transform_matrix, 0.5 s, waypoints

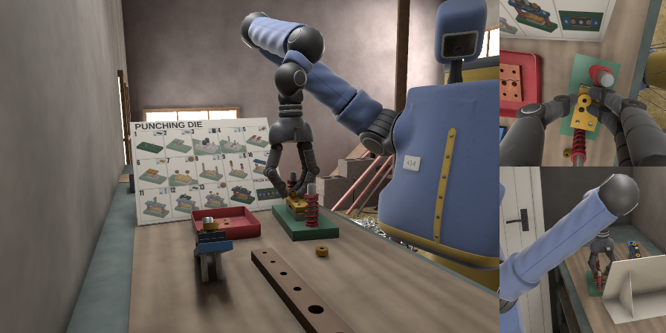R 565 -66 93, 0 1 -100, -99 15 0, 15, tips 0 -20 177, 15 18 178, -15 17 178. Camera 1019 638 281, -43 -89 -15, -90 44 -3
matrix: -0.148 -0.989 0.000 0.565 -0.989 0.148 0.005 -0.066 -0.005 0.000 -1.000 0.093; gripper: 0.015; thumb: 0.000 -0.020 0.177; index: 0.015 0.018 0.178; middle: -0.015 0.017 0.178

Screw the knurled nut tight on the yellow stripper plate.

matrix: -0.886 -0.464 0.004 0.563 -0.464 0.886 0.005 -0.069 -0.006 0.003 -1.000 0.093; gripper: 0.000; thumb: 0.000 0.006 0.165; index: 0.015 0.000 0.170; middle: -0.015 -0.002 0.170
